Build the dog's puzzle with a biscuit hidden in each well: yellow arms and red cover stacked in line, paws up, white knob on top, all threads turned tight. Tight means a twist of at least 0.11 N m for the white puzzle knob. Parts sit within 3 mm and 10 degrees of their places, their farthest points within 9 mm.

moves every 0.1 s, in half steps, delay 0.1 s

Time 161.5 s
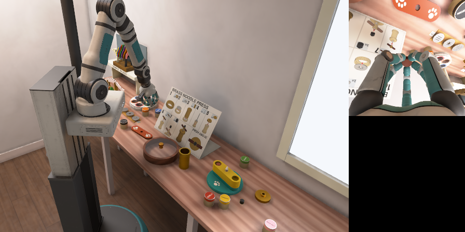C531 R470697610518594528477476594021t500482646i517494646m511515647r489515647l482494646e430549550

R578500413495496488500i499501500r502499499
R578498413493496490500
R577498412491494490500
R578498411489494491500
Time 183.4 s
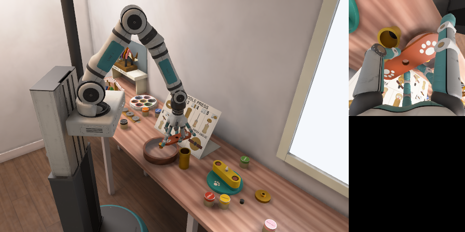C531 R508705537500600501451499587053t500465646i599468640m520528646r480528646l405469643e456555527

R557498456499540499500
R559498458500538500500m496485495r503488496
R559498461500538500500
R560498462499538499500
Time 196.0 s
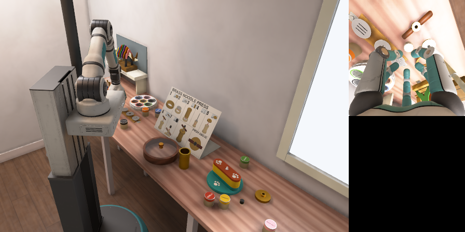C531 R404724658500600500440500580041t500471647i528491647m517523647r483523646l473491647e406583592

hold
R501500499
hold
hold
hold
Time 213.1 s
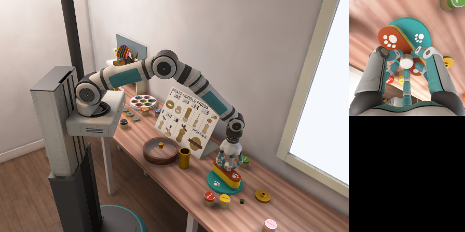C531 R571718501500600500561500420041t500471647i527491647m517523647r483523647l473491647e490593508

R497498500500394500500
R497498500500392500500
R499498499500392500500
R499498499500392500500
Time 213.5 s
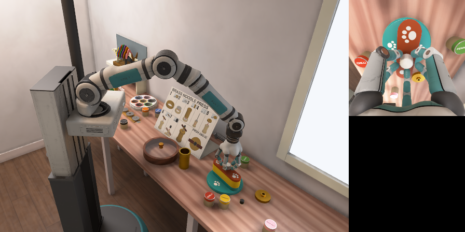C531 R570718501500600500599500487041t500471647i527491647m517523647r483523647l473491647e490593508

R497498497500394500500
R496498498500394500500
R497498500500392500500
R499498499500392500500
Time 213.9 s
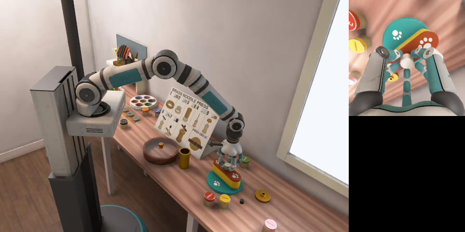C531 R570718501500600500573500568041t500471647i527491647m517523647r483523647l473491647e490593508

R499498499500394500500
R499498499500394500500
R497498500500392500500
R497498500500392500500
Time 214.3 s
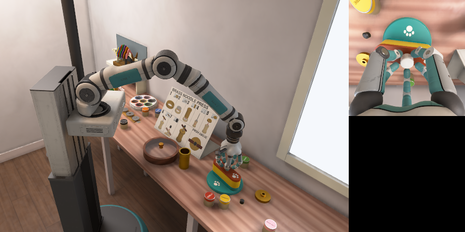C531 R571718501500600500503500600041t500471647i527491647m517523647r483523647l473491647e490593508

R497498500500392500500
R499498499500392500500t500502500i498501500m499498500r501499500l502500500
R497498497501394499500t500506500i495502500m497495500r503496500l505502500
R497498497501394499500t500509500i492503500m495493500r505493500l508503500
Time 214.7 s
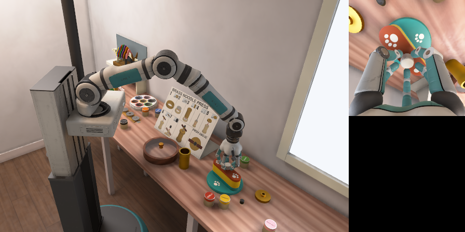C531 R571718501500600500439500579041t500471647i527491647m517523647r483523647l473491647e490593509

R497498497500420500500t500506499i494502499m496495499r506491499l506502499
R497498500500462500500t500506499i494502499m496494499r503495499l506502499
Rt500503498i496501498m497496498r502497498l504501498
Rt500505498i494502497m496494497r503496497l506502497
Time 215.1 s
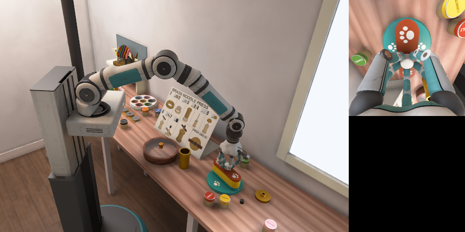C531 R570718501500600500406500534028t500478647i522493647m513518648r487518648l479493647e490593508

hold
R499500499
R499500499500528500500m497495497
R499500499500570500500
R497500500500598500500
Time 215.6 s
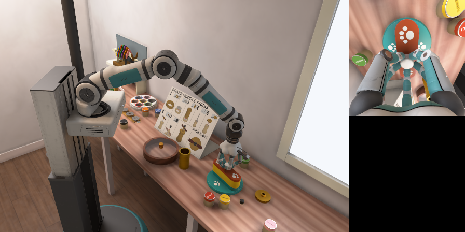C531 R570718501500600500409500542028t500479647i521493647m513518647r487518647l479493647e490593508

R497500500500606500500
R497500500500606500500
R497500500500606500500
R497500500500608500500
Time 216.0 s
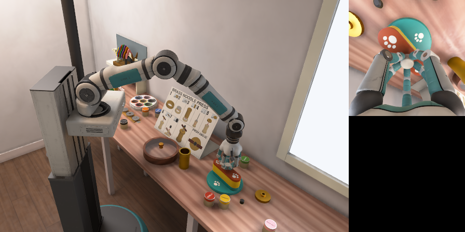C531 R570718501500600500470500595028t500479647i521493647m513518647r487518647l479493647e490593508

R497500500500608500500
R497500500500606500500
R499500499500606500500
R500500500500608500500
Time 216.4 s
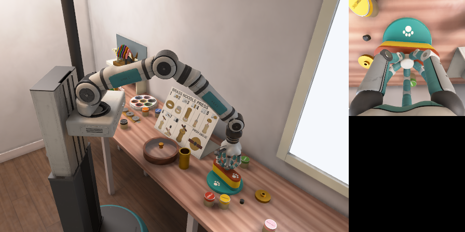C531 R570718501500600500537500593028t500478647i521493647m513518647r487518647l479493647e490594508

R499500501500608500500
R497500500501608499500
R499500499501608499500
R499498499500606500500
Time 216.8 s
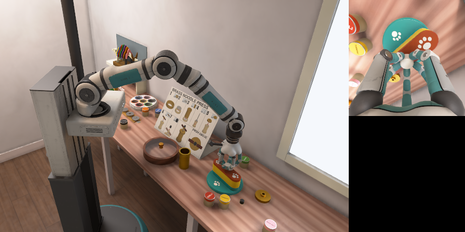C531 R570719501500600500596500529028t500478647i521493647m513518647r487518647l479493647e490594508

R500498500500606500500
R500500500500608500500
R499500499501608499500
R499500499501608499500
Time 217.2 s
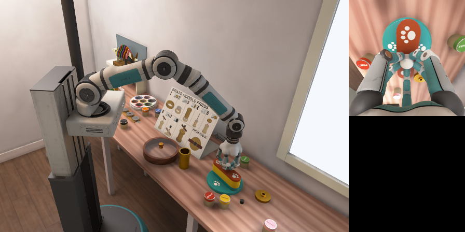C531 R570719501499600500588501453028t500478647i521493647m513518647r487518647l479493647e490594508

R499498499500606500500
R500500500500606500500
R500500500499608499500
R499498499499608499500
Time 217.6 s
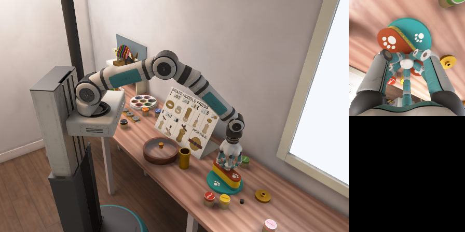C531 R570719501500600500530500404028t500478647i521493647m513518647r487518647l479493647e490594508

R499500499500606500500
R499500499500608500500
R499498499500608500500
R499498499501606499500
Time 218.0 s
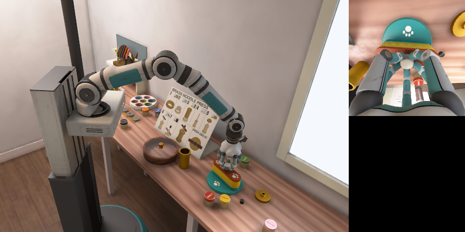C531 R570719501499600500453500412028t500479647i521493647m513518647r487518647l479493647e490594508

R499500499501606499500
R499500499500608500500
R497500500499594501500
R497498500499556499500
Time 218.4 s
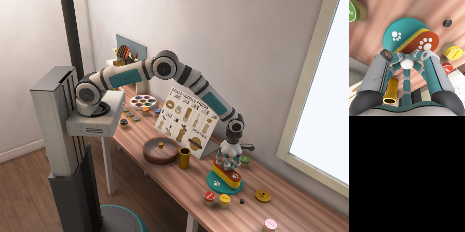C531 R571719501500600501408500462028t500479647i521493647m513518647r487518647l479494647e490594508

hold
R499498499500502500500
hold
hold
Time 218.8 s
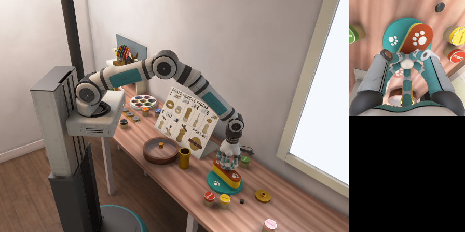C531 R571719501500600500401500485028t500479647i521493647m513518647r487518647l479494647e490594508

Rt500503499i497501499m498497499r502497499l504501499
R497496500t500501500i499500500m499499500r500499500l501500500
Rt500499500i501500500m501500500r500501500l499500500
Rm500500499r500501500
Rt500499499i501500499m501501499r499501499l499500499
R499498499500492500500t500499500l499499500
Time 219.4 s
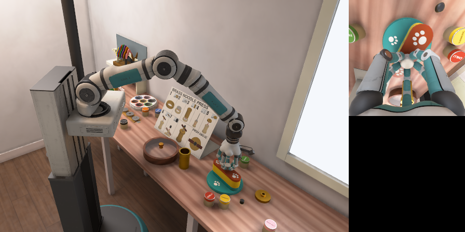C531 R570719501500600500401500485031t500477647i522493647m514519647r487520647l478493647e490594508

R499498499500456500500t500496500i503499500m502503500r497503500l496499500
R497498497500418500500t500494500i505498500m503504500r497504500l495498500
R496498498500398500500i504498500m502503500
R497498500500394500500r499501500
